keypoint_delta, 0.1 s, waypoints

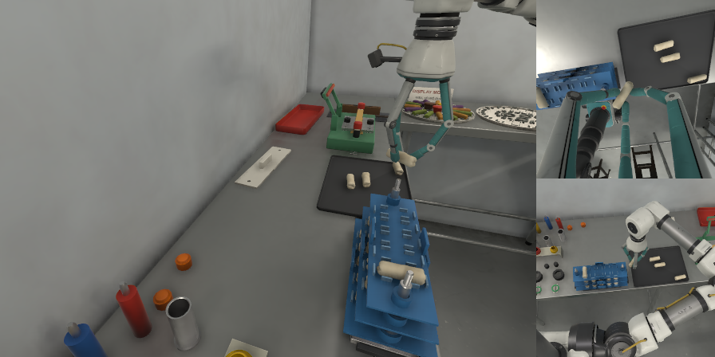R 260 240 483, 0 100 0, 85 0 53, 22, tips 0 -19 199, 14 8 199, -15 8 199. Base. Camera 414, -1 52 86, 100 2 0

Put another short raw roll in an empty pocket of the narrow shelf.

R489489474517501502485501496t500505499i498496499m502497499 B500500500
